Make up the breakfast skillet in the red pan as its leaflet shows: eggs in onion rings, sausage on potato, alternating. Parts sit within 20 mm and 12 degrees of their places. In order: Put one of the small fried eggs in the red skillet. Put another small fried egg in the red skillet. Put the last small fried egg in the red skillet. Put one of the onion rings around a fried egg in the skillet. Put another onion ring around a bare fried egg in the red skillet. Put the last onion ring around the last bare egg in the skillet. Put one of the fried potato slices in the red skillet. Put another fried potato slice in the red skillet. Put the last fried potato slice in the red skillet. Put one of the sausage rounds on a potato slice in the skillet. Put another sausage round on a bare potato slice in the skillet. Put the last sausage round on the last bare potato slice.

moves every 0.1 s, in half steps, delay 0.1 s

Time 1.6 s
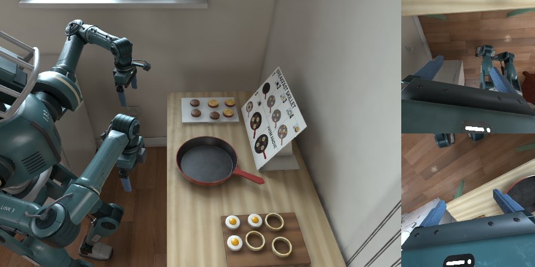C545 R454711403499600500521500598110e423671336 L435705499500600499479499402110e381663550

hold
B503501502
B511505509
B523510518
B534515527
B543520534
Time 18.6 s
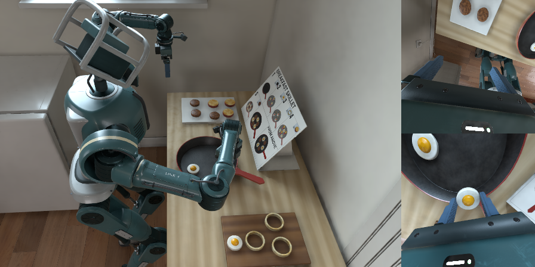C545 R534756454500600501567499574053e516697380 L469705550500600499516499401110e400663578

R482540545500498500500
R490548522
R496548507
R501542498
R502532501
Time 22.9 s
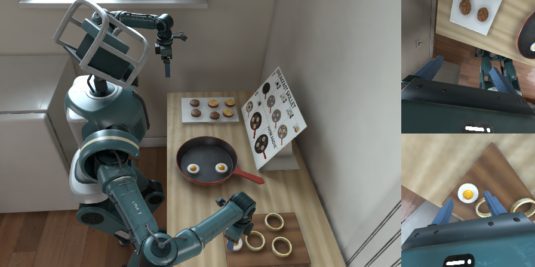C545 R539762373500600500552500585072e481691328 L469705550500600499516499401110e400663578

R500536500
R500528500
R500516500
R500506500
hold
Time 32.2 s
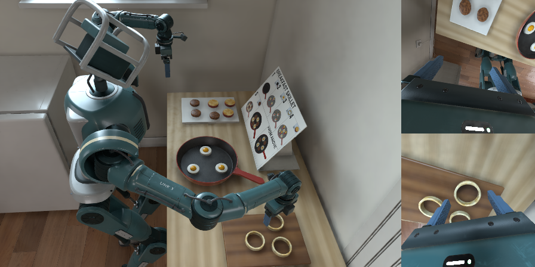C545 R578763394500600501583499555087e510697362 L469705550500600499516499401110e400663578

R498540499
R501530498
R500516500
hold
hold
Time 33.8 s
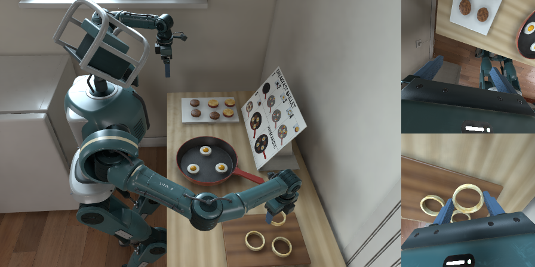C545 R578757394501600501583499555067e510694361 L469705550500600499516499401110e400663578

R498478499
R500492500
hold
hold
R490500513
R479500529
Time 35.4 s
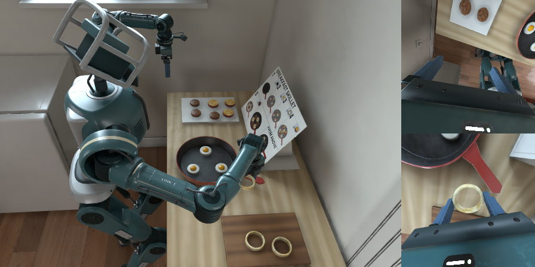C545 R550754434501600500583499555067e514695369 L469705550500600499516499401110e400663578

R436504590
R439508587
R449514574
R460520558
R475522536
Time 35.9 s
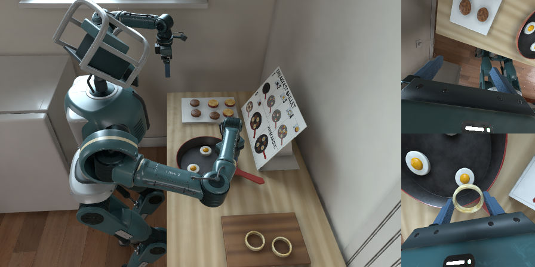C545 R536756454500600500583500555067e517697382 L469705550500600499516499401110e401663578

R485522519
R493514508
hold
hold
hold
R500522500
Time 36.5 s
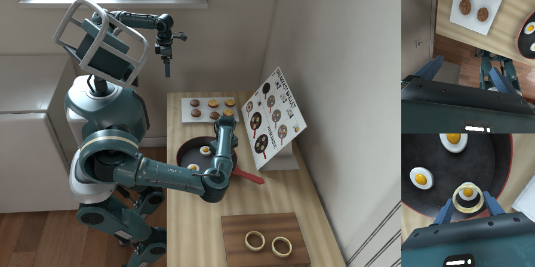C545 R532760460500600500583499555067e517699386 L469705550500600499516499401110e400663578

R502544501
R500550500
R500538500
R500526500
R500516500
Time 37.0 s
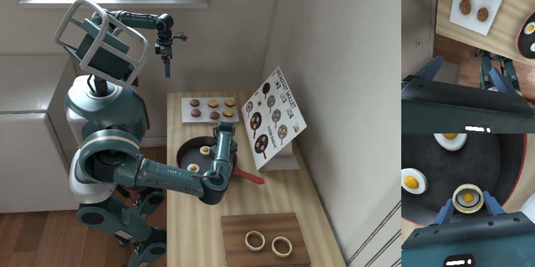C545 R532769460500600500583500555067e516703387 L469705550500600499516499401110e400663578

R500508500
R500504500500500500514
R500502500500500500509
hold
hold
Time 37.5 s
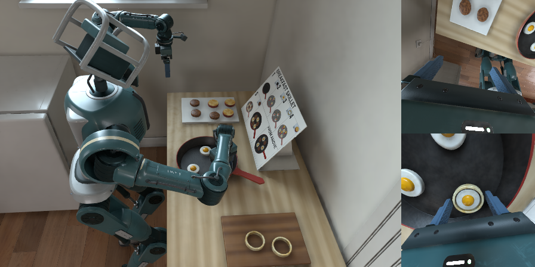C545 R532771460500600500583499555076e515704387 L469705550500600499516499401110e400663578

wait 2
R500484500
R500466500500502500500
R501444494500512500500
R504434481500524500510
R514438451500530500500
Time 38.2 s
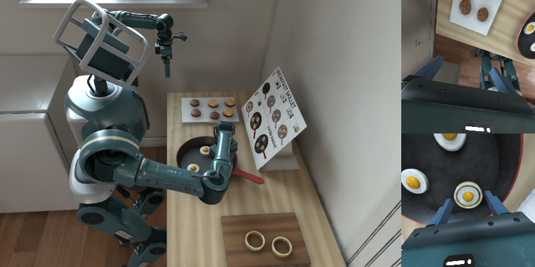C545 R532763459501600500586499551076e516700384 L469705550500600499516499401110e400663578

R524452421502530501500
R530472402502530501500
R530490398499530502500
R531500396499530502500
R531502396500530500500
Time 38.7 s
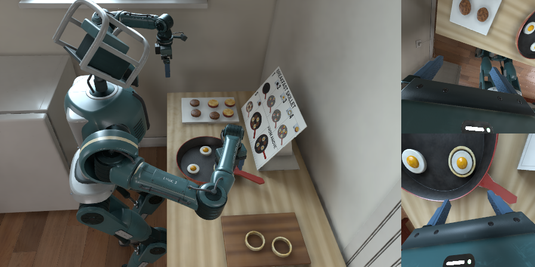C545 R539754437500600501597499525086e511696364 L469705550500600499516499401110e400663578

R529500395500530500500
R531500396500530500500
R531500396500530500500
R531500396500530500500
R531500396500528500500
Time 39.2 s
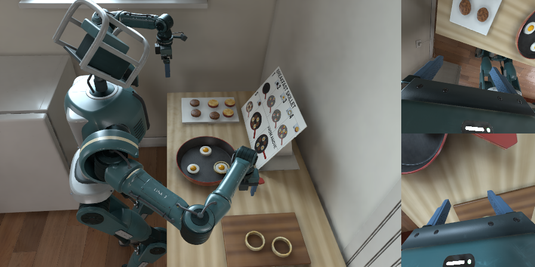C545 R547754409501600501600499498086e501695346 L469705550500600499516499401110e400663578

R531500396499530502500
R531506396499530502500
R531512400500530500500
R526522418500530500500
R519528437500528500500
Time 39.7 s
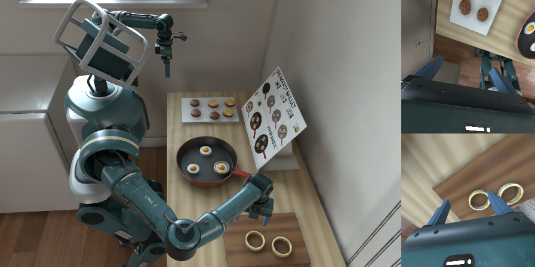C545 R555756382500600501596500471086e493694338 L469705550500600499516499401110e400663578

R513530461498524499500e492500493
R506526481498520499500
hold
R500506500500504500500
hold
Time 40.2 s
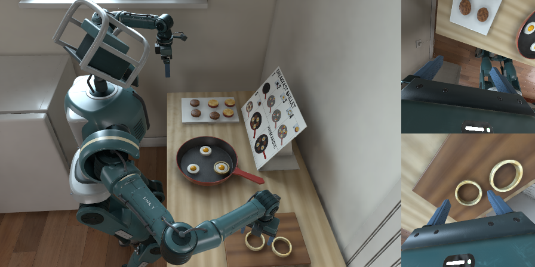C545 R557762375500600500589500455086e493695337 L469705550500600499516499401110e400663578

R500500500
R500502500
R500518500
R500534500500500500488
R500536500
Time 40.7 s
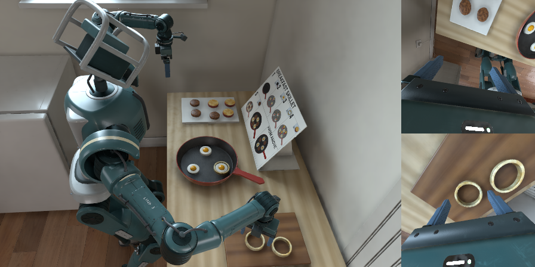C545 R557765375500600500589500455080e493696338 L469705550500600499516499401110e400663578

R500528500
R500516500
hold
hold
R500500500500500500490
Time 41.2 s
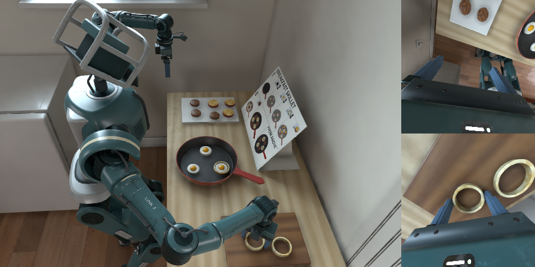C545 R557769375500600500589500455074e493697338 L469705550500600499516499401110e400663578

hold
hold
hold
R500496500
R500484500
R500470500
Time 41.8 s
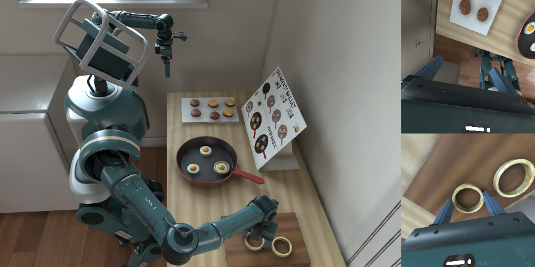C545 R557768375500600500589500455068e493697338 L469705550500600499516499401110e400663578

R500452500
R500440500
R500442500
R500456500
R500478500
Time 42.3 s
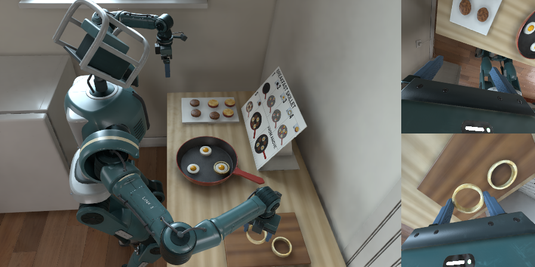C545 R557755375501600500589500455068e492693337 L469705550500600499516499401110e400663578

R500492500
hold
hold
R490500513
R480502528
R467502546
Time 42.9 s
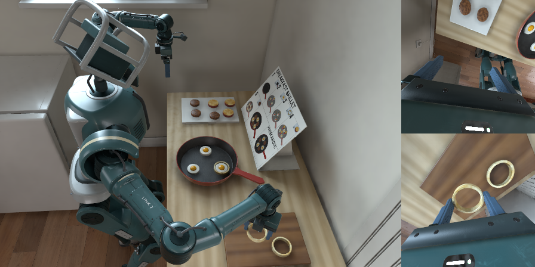C545 R556754376500600500589500455068e492693336 L469705550500600499516499401110e400663578

R459500560
R451500575
R443500585
R439500587
R439500587e525500525
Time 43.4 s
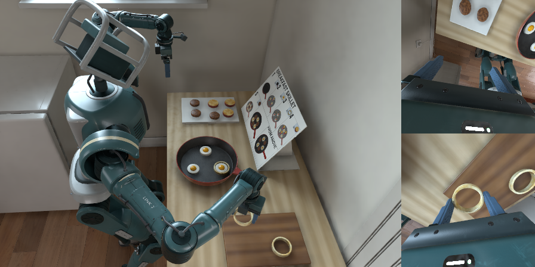C545 R544754395501600500589499455068e494694339 L469705550500600499516499401110e401663578

R441502588
R440500590502498501500
R438502589
R441500588
R441500588499500502500
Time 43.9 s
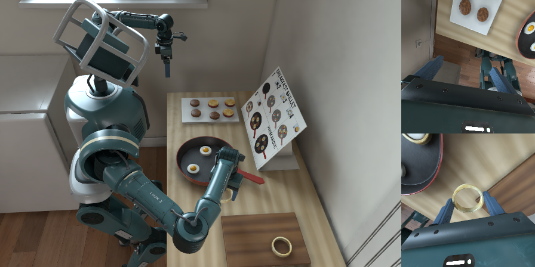C545 R528754419501600501590500456068e503696349 L469705550500600499516499401110e400663578

R439500587
R438500589
R441502588
R441504588
R443508585
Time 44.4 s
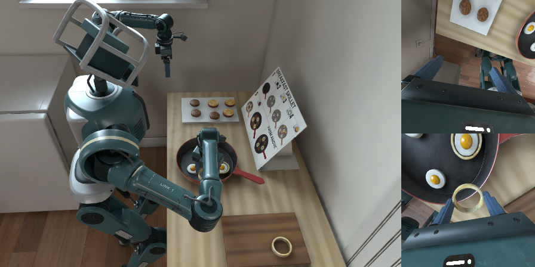C545 R514754440500600500590500455068e511700364 L469705550500600499516499401110e400663578

R452514574
R463520557
R476522535e504510537
R487520518
R495512509
